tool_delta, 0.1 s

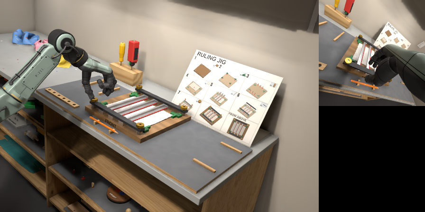R -172 507 1152, 11 99 7, 79 -13 60, 41, tips 20 26 149, 31 87 150, 9 87 150, -13 48 80. Base. Camera 1406, 5 42 91, 99 -12 0

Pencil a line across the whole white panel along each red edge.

R546510471509500516517t500490500i500509500m500509500r500500499 B500500500
